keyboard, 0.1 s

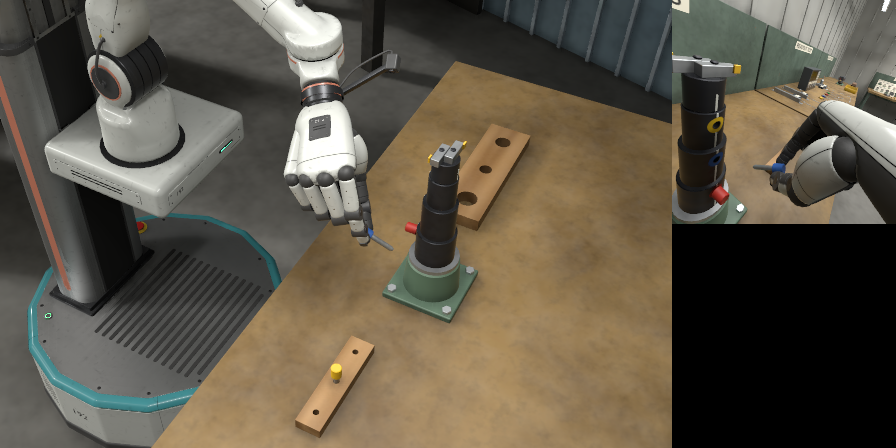R 42 892 898, 31 90 -32, -19 -28 -94, 1, tips 21 51 176, 22 82 178, 9 64 89, -14 60 79, -31 59 72. Base. Camera 1043, 0 70 71, 100 0 0

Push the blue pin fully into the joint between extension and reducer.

> d3 r4 w10 i1 e2 l5 x1
